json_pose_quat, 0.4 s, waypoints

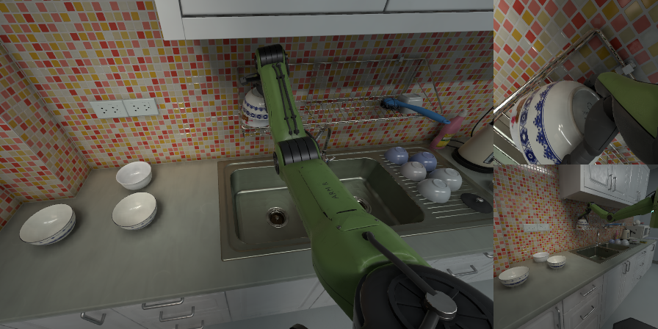R 725 -438 356, 5 -25 -97, 96 -26 12, 96, tips 15 -20 118, 22 122 113, 4 122 114, -12 117 115. Base. Head -29 43. Camera 124 -41 702, 64 -35 -68, -48 -88 0
{"arm": {"position": [0.725, -0.438, 0.356], "rotation": [0.116, 0.791, 0.598, -0.055], "gripper": 0.096, "thumb": [0.015, -0.020, 0.118], "index": [0.022, 0.122, 0.113], "middle": [0.004, 0.122, 0.114], "ring": [-0.012, 0.117, 0.115]}, "base": [0.000, 0.000, 0.000], "head": [-0.500, 0.750]}

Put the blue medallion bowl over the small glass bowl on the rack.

{"arm": {"position": [0.734, -0.436, 0.343], "rotation": [0.095, 0.780, 0.615, -0.069], "thumb": [0.016, 0.004, 0.125], "index": [0.020, 0.104, 0.120], "middle": [0.005, 0.115, 0.116], "ring": [-0.012, 0.115, 0.116]}}
